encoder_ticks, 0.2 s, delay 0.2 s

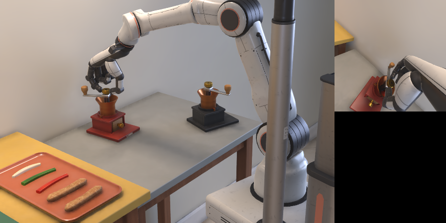R joints -13 19 88 -4 43 -24, 719 185 145, -1 -2 -100, 93 36 -1, 18, tips 24 39 155, 24 94 157, 9 62 105, -14 58 93, -30 56 85. Torso joints 401. Camera -890 1081 866, 74 -53 -40, -59 -80 -3
1905,2264,3052,2004,2536,1774,18,24,39,155,24,94,157,9,62,105,-14,58,93,-30,56,85,401

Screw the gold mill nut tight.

1965,2325,2969,2217,2691,1270,18,24,39,155,24,94,157,9,62,105,-14,57,94,-30,56,85,401
